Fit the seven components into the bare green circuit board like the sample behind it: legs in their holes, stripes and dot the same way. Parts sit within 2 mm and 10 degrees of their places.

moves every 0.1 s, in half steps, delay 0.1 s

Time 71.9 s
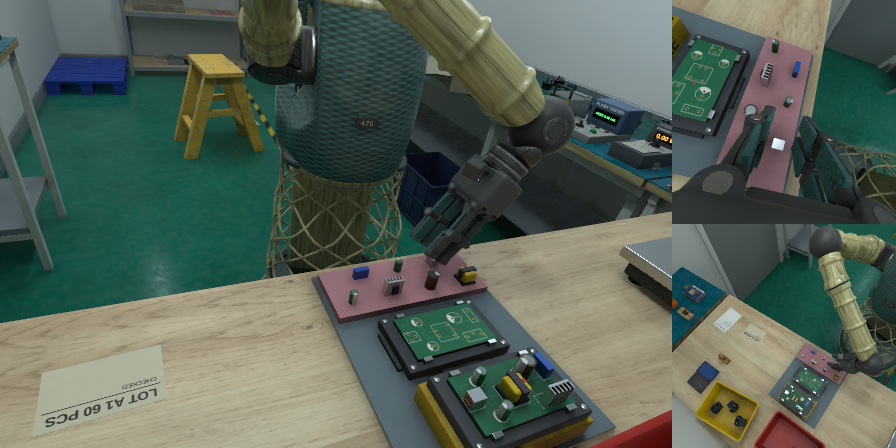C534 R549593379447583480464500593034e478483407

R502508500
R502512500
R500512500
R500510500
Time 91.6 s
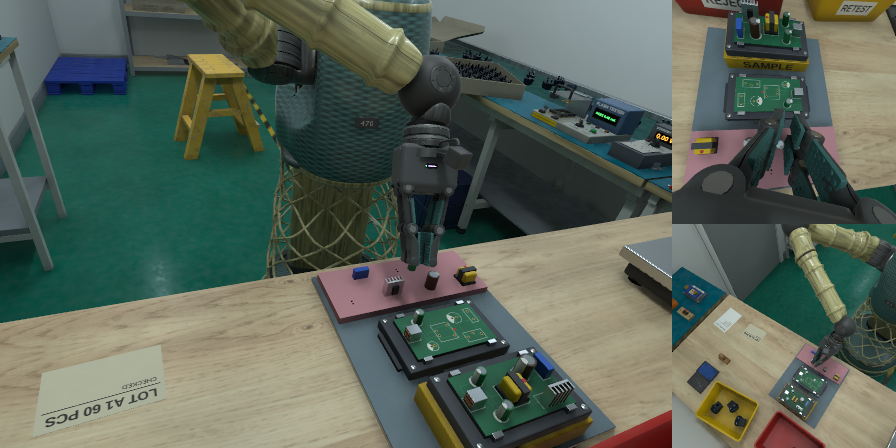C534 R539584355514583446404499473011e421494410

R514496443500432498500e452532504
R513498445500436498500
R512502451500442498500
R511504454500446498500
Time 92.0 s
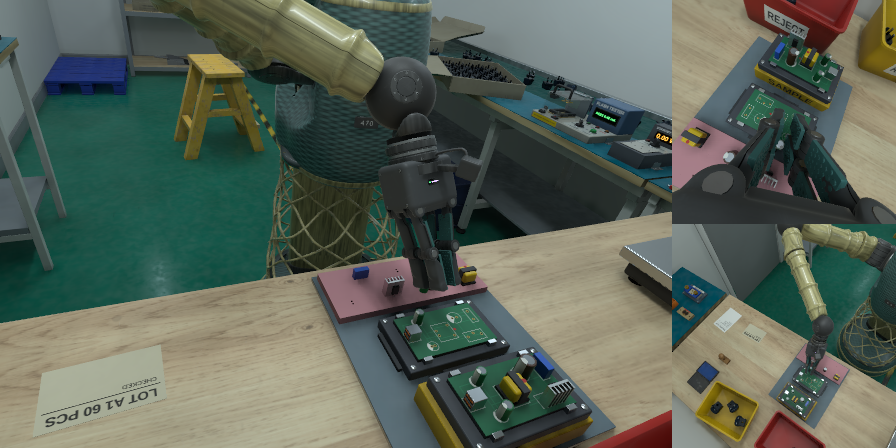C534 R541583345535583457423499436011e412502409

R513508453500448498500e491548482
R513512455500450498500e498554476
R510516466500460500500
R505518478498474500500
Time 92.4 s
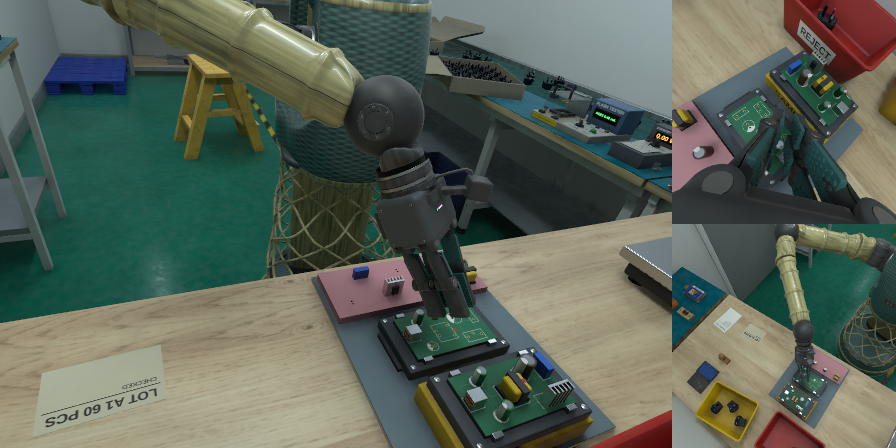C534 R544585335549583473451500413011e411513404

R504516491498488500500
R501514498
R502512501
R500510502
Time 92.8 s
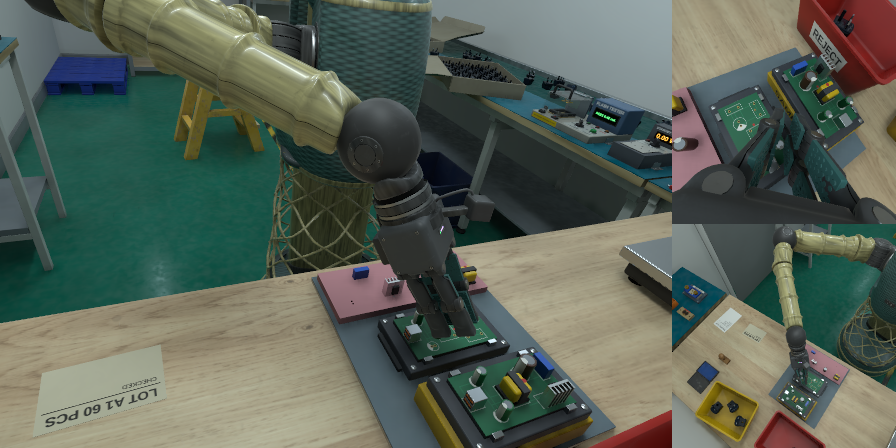C534 R544589333550583476459499409011e412516403

hold
hold
hold
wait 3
R502506500
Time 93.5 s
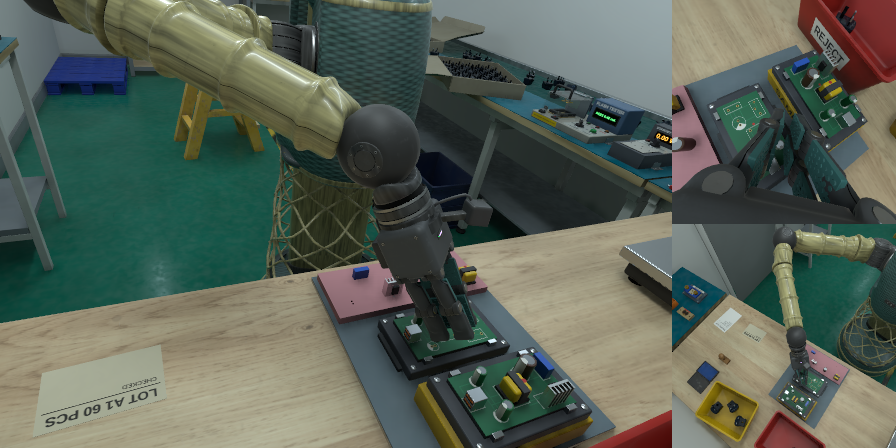C534 R544590333550583476459499409011e412517403

R502510500
R502510500
R500508500
R500506500
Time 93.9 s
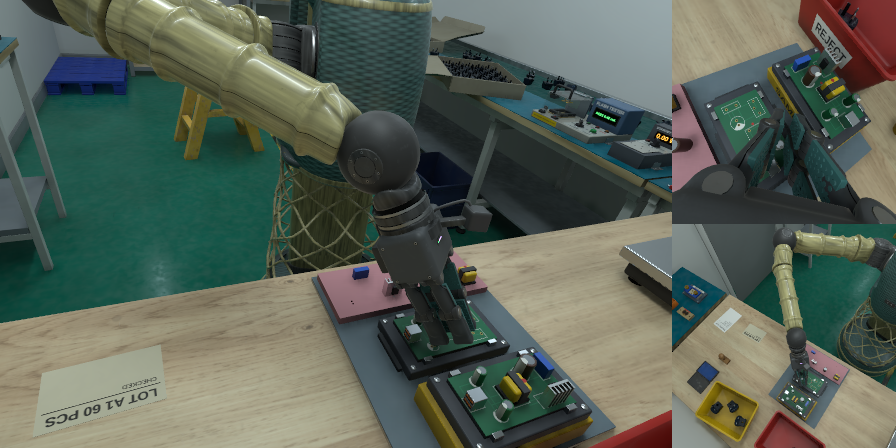C534 R544592333550583476459499409011e412517402

R500506500
R502506500
R502506501
hold
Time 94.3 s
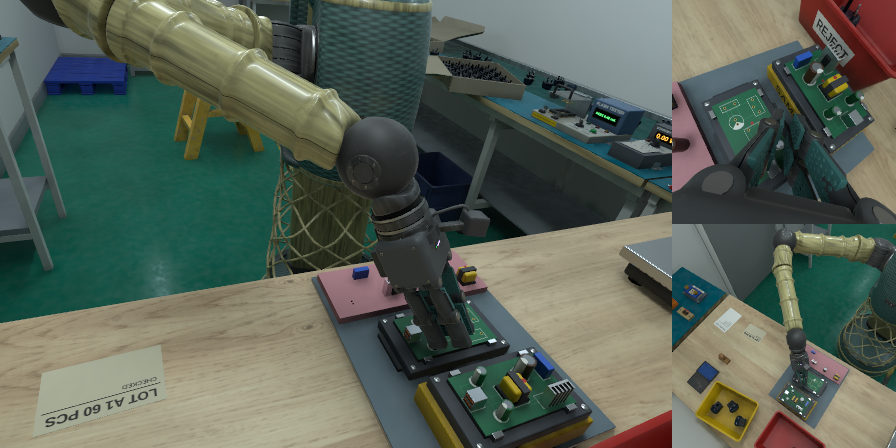C534 R544593333550583476459499409011e412518402

hold
R500502500500500500510
R500502500500500500506
hold
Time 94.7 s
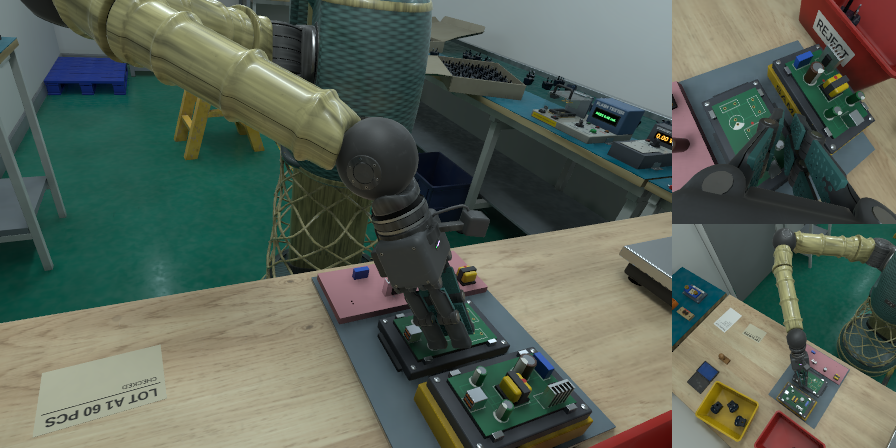C534 R544594333550583476459499409018e412518402

hold
hold
hold
R500488500
R499474502500498500500
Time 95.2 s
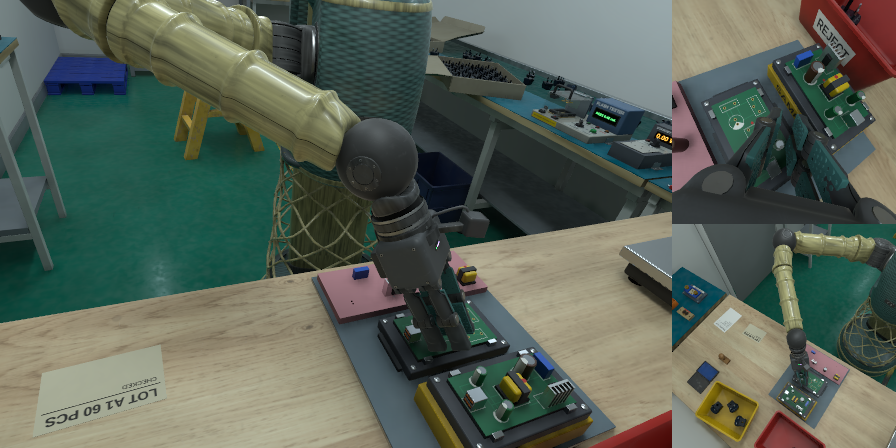C534 R544593333550583476459499409017e412518402

R493456512500492500500
R484450527500484500500
R469462549500468500500
R458482569500456500507
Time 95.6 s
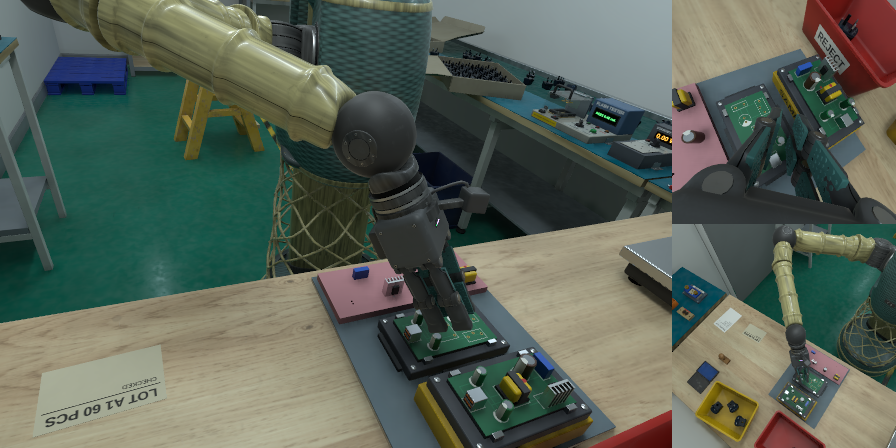C534 R542584337552583481467499406017e405518406

R452498578502450500500
R451506581502448500504
R453514580500448500500
R454518578500450500500
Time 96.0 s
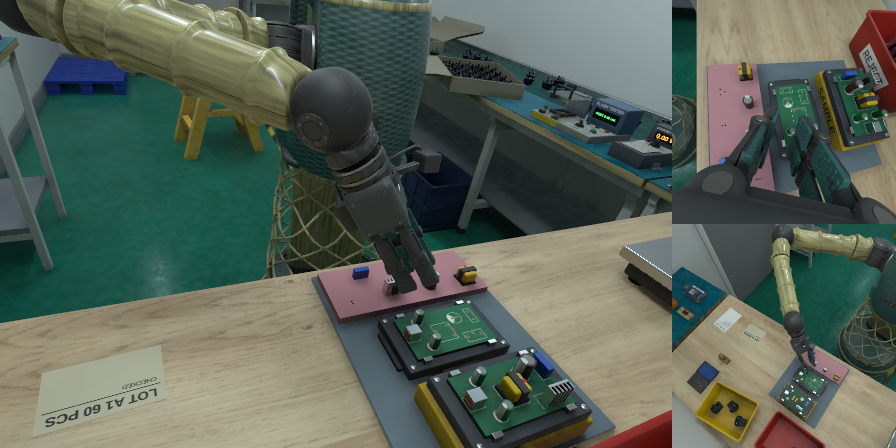C534 R530585356556583503507498400026e392527411

R461520566502456501500
R470522553502464501500
R480524536502474501500
R488524524502484500500
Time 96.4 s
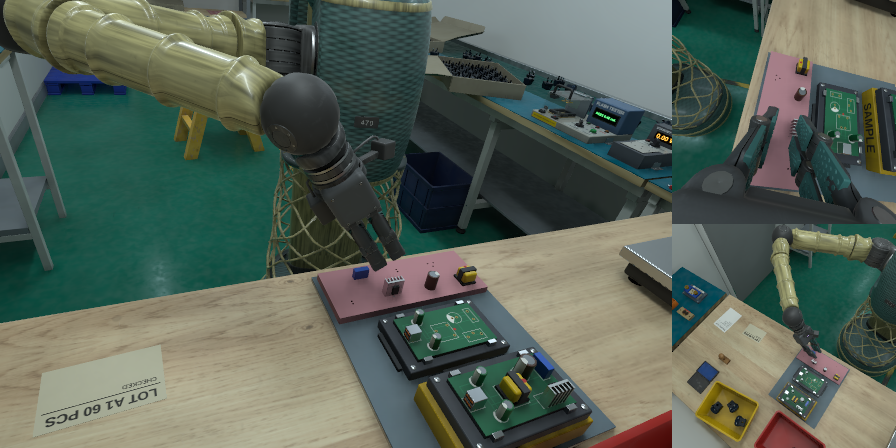C534 R523588367553583516531499405026e387533414

R495520512
R499518504
R502512500
R502508500
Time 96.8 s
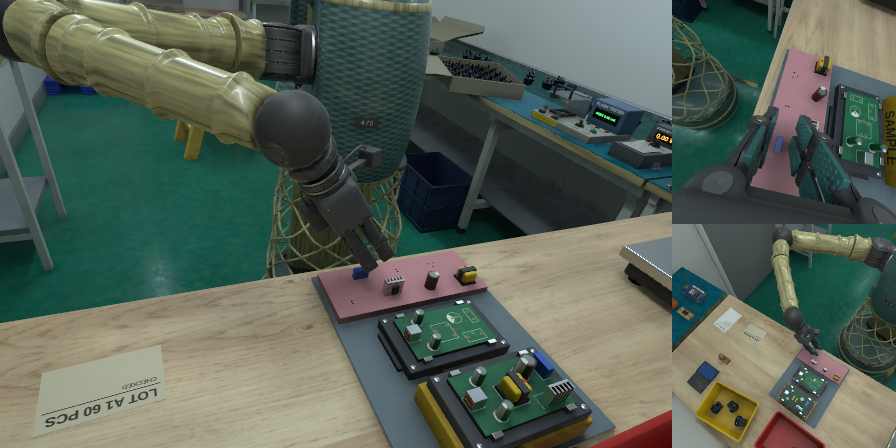C534 R522593369552583519536499407026e386535414

R500504500
hold
hold
hold
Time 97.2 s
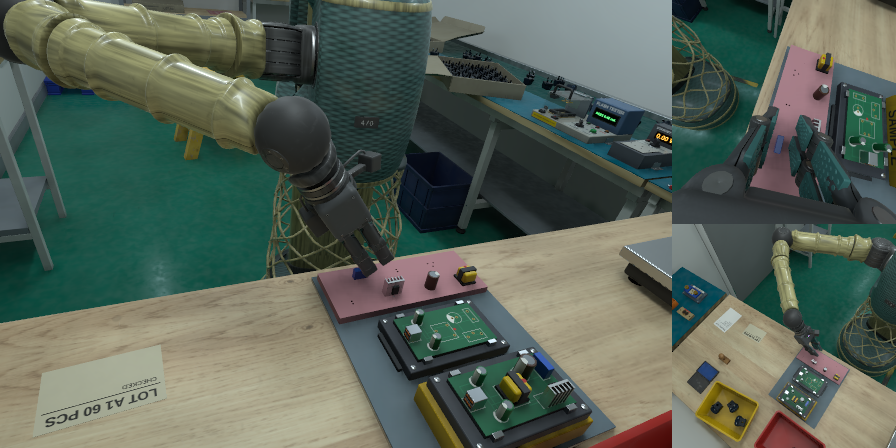C534 R522593369552583519536499407026e386535414

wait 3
R502504500
R502508500
R502512500
R502514500
R502512500
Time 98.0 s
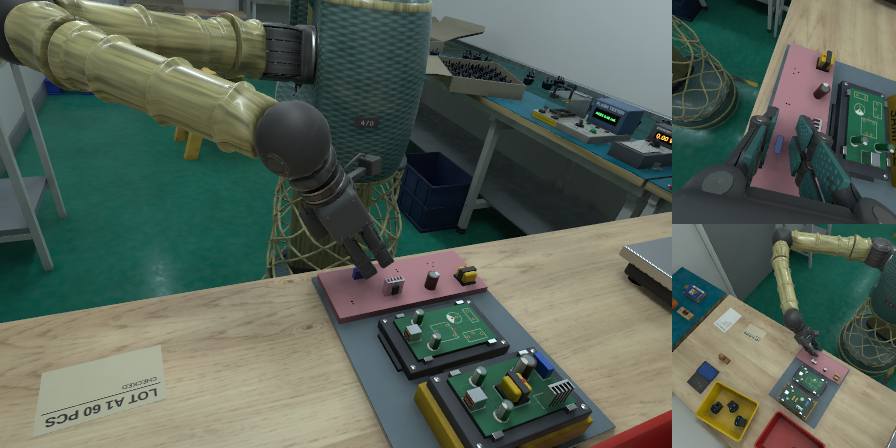C534 R522596369552583519536499407026e387536414

R500508502
R500504502
hold
R502500500500500500492
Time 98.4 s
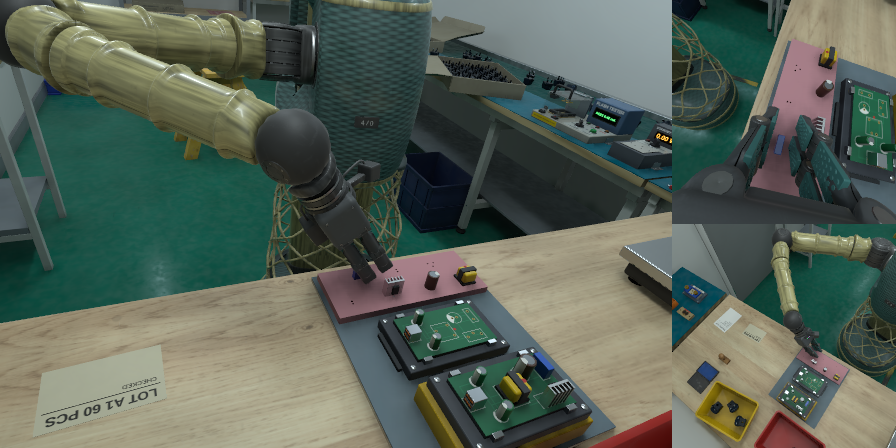C534 R522597369552583519536499407026e387537414

hold
R500502500
hold
R500500502500500500482
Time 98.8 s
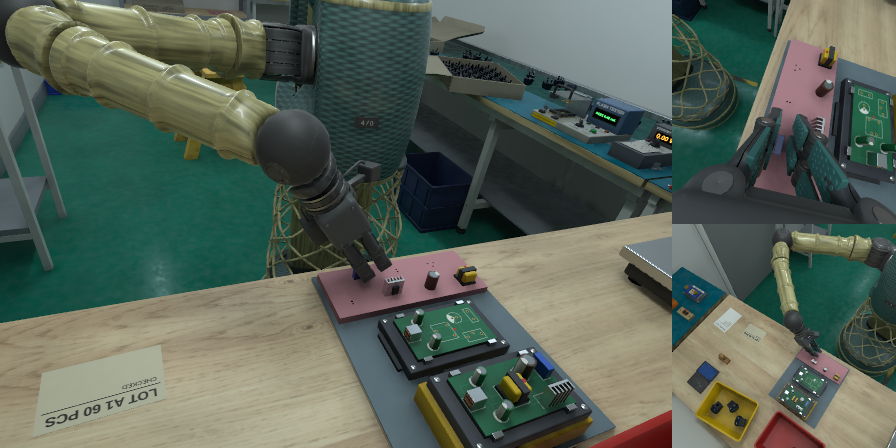C534 R522597368552583519536499407018e387537414

hold
hold
hold
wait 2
R502488500
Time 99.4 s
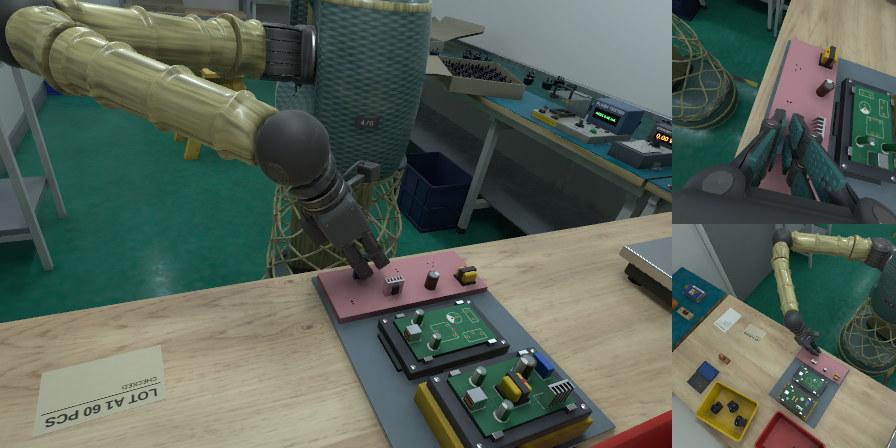C534 R522597369552583519536499407008e387537414

R504476499500502500500
R511464495500512500500
R520458489500526500500
R534462481500544500500
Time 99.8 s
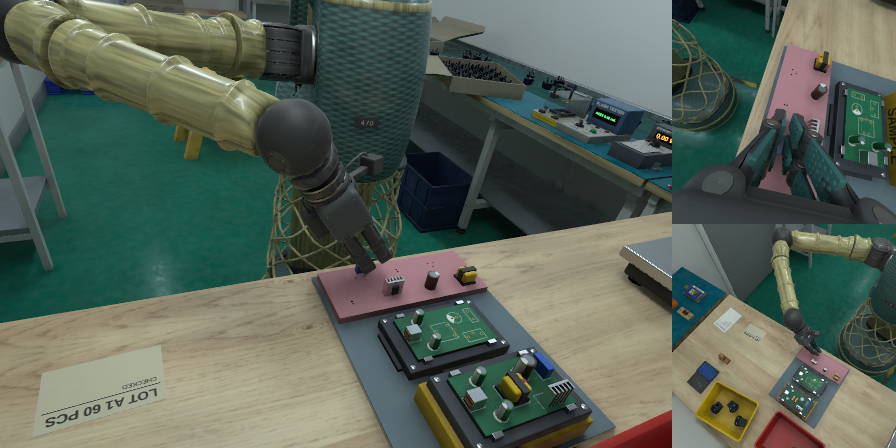C534 R524590367554583514527499404008e387533414

R547474473498558500500
R553484472498564500500
R553488472500566500500
R551490472500562500500e553430488
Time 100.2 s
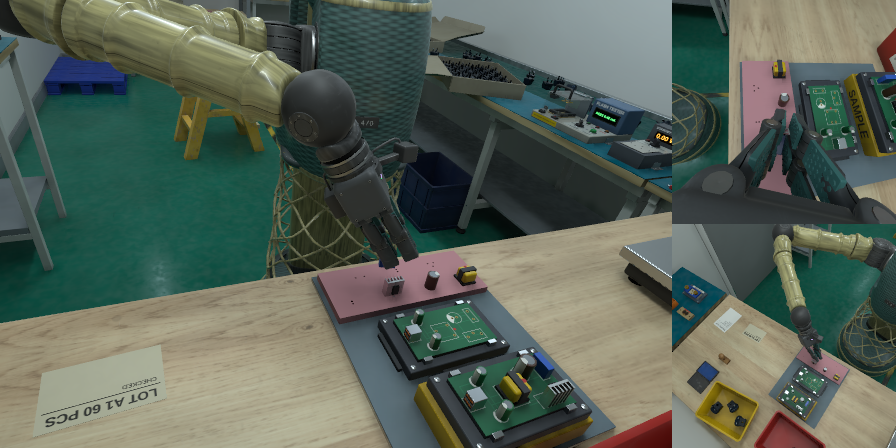C534 R535586361555583490482500402008e394520413

R549492473498560500500e562430486
R549496473498560500500
R551498474498560499500
R551500472498560500500
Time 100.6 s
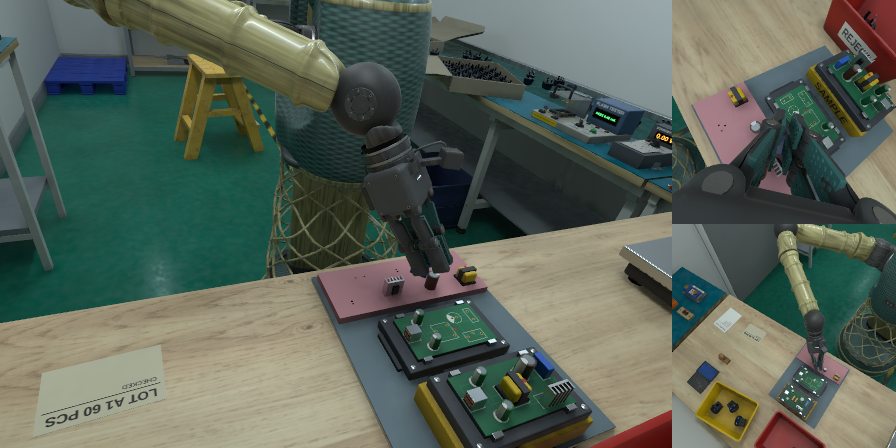C534 R545585355545583467442500419008e409505410

R552502470500564500500
R552504470500562500500
R547508475498554500500
R536512480498542500500e581488479
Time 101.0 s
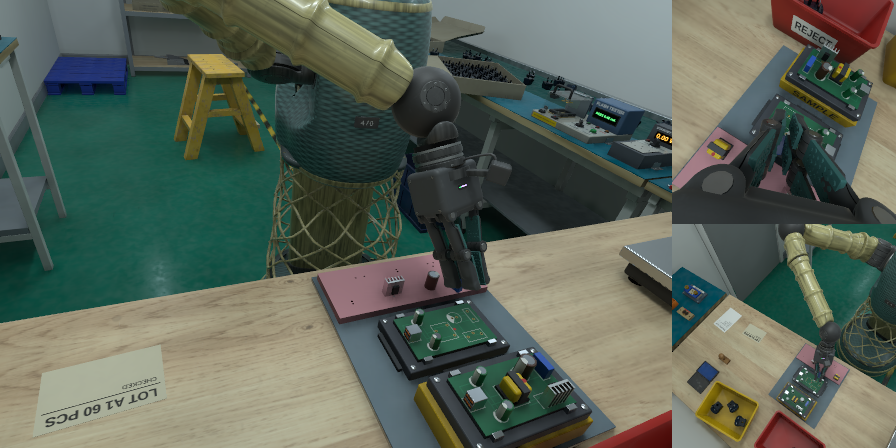C534 R555586350530583453415500447008e431495405

R523514486498528500500e556500484
R514516492498516500500
R505516497
R502514500500502500500
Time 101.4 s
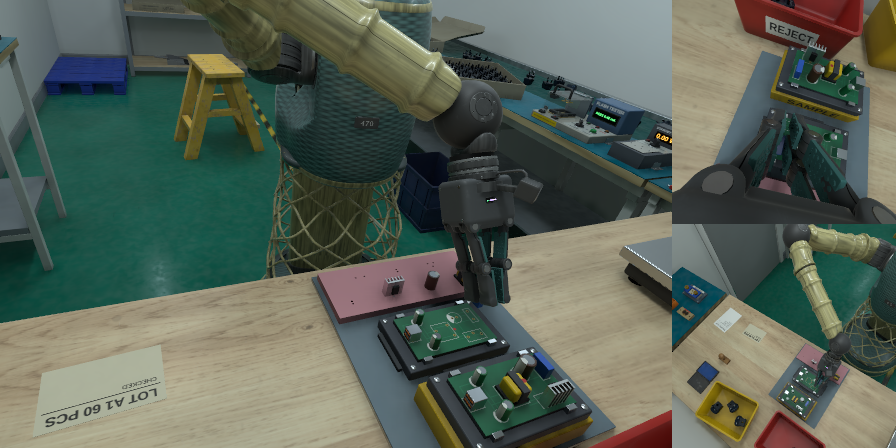C534 R559589347520582447407500464008e440495402

R500512500
hold
R500502502
hold
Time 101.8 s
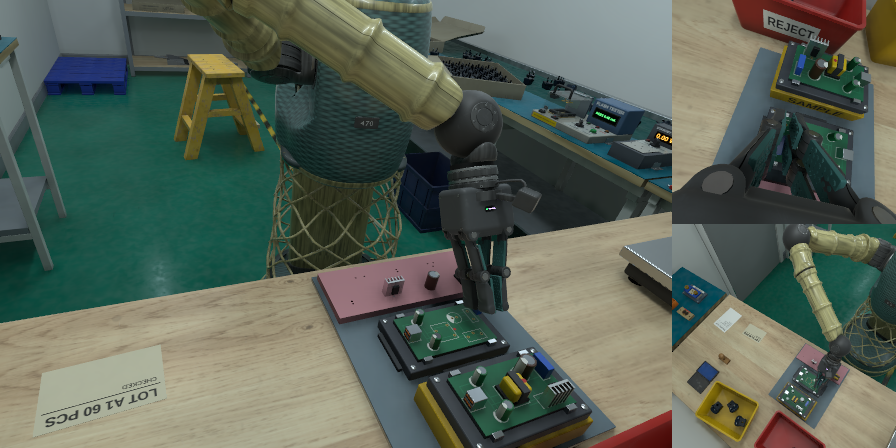C534 R560591347520582447407500464008e440496401

hold
hold
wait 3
R500506500
R500510500
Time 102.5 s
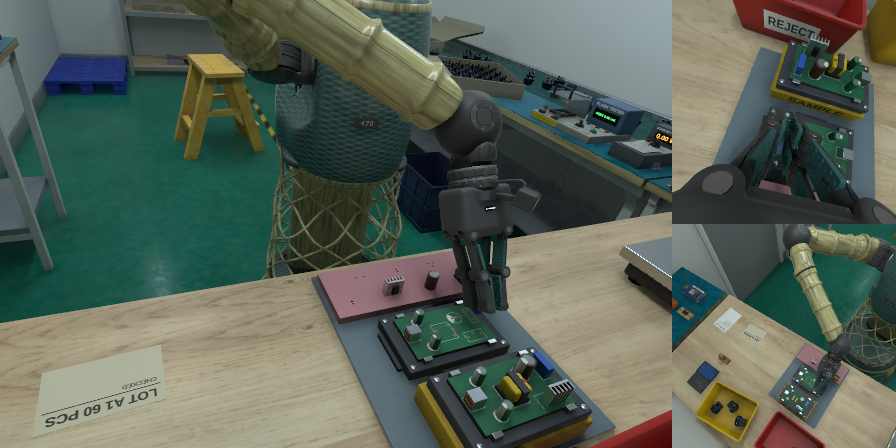C534 R559592347520582447407500464008e440497401

R502510501
R502506501
R500504500
R500504500
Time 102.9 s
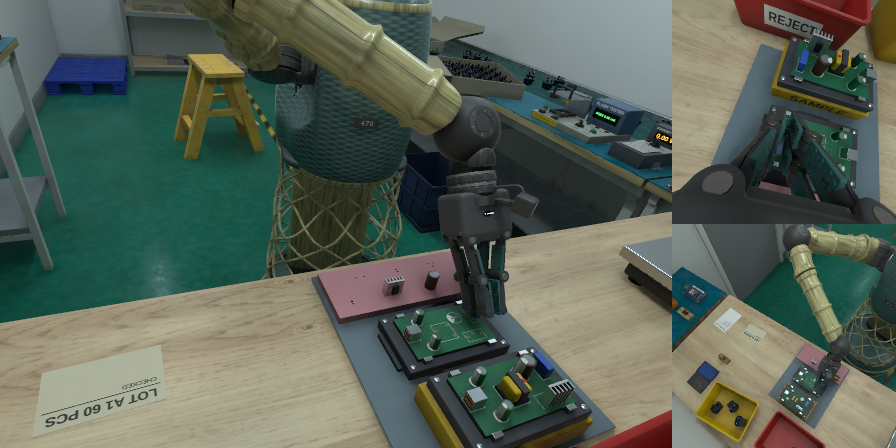C534 R560593347520582447407500464008e440497401

R500506500
R500508500
hold
hold
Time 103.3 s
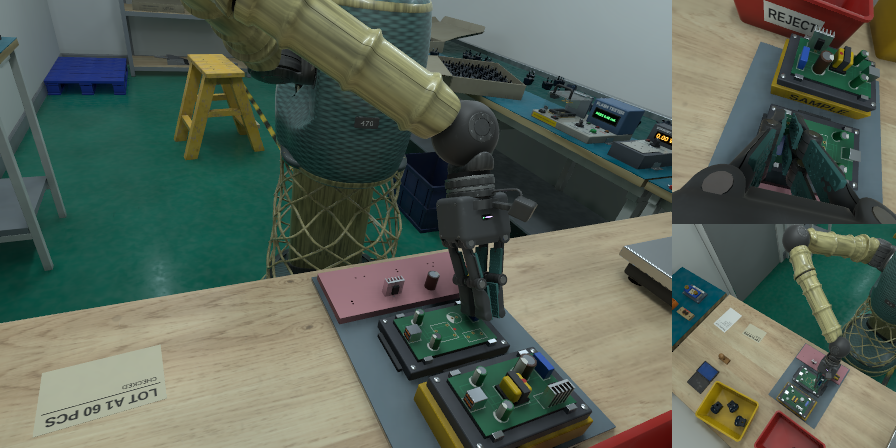C534 R559595347520582447407500464008e441498400

hold
R500500502500500500510
R500500502500500500506
hold
hold
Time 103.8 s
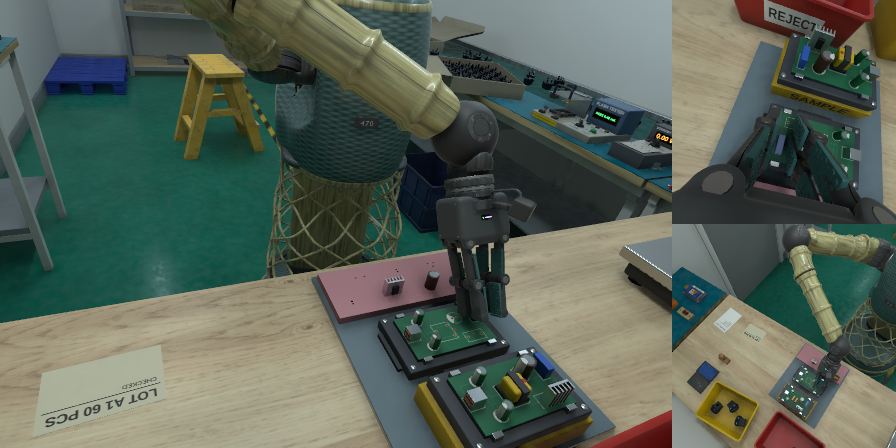C534 R559595347520582447407500464014e440498401

hold
hold
R502488500
R502474500
R501450506
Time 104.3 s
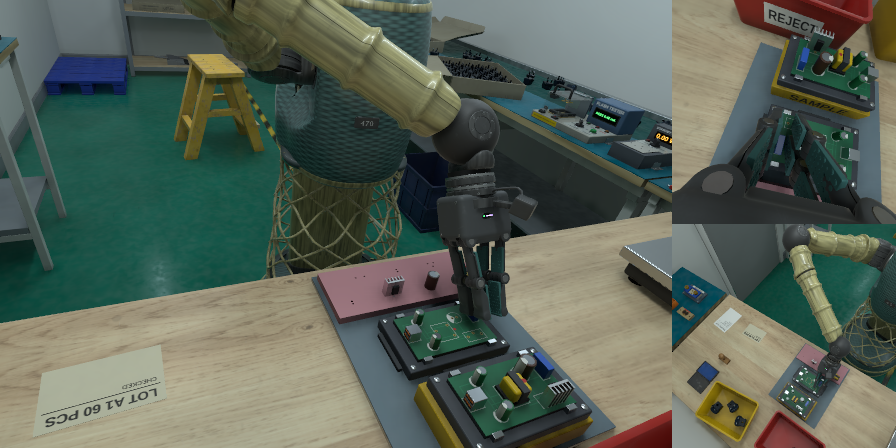C534 R560591347520582447407500464014e440497401

R503434518500500500526
R510452555498500500500
R519484588498500500530
R520512592498500499500
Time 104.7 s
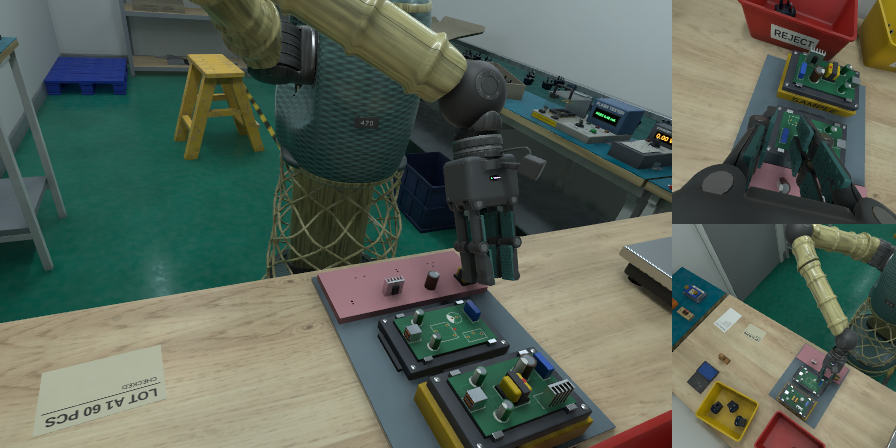C534 R562583361520582446407500464044e440489406

R515524573498500499500
R508532547
R506530525
R505524511
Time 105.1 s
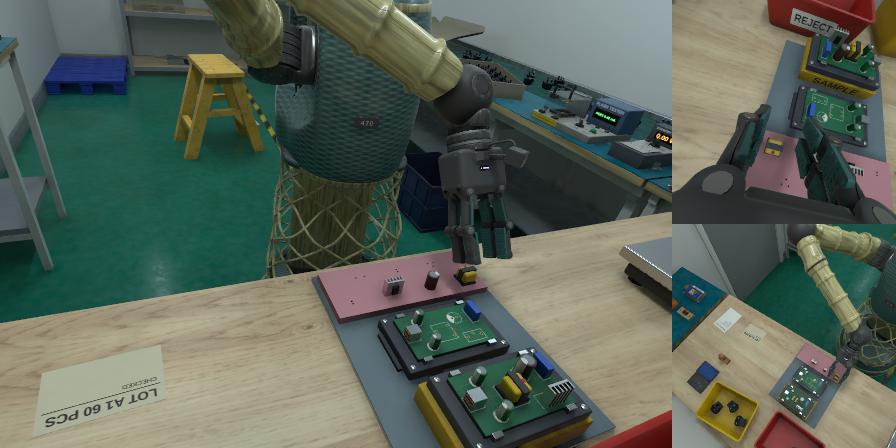C534 R564589369521581445407500464044e444489405

R501518504500500500500
R498512500
R500508500
hold
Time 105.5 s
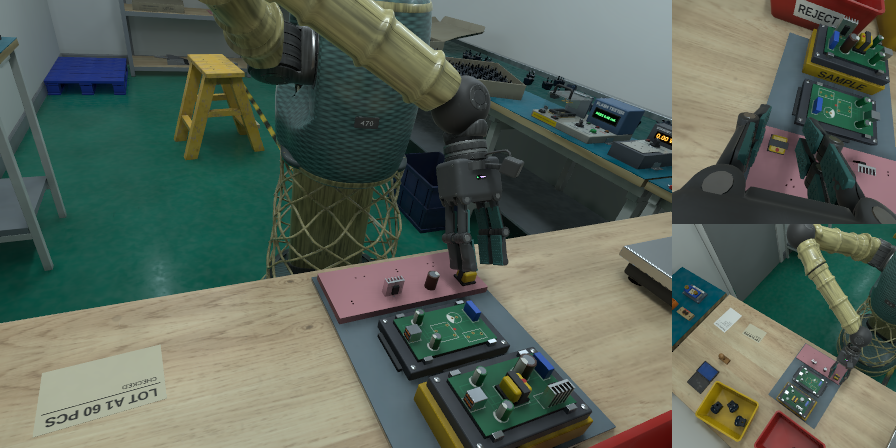C534 R564592370521581445407500464044e445490404

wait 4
R500500500
hold
hold
R500504500
R500508500
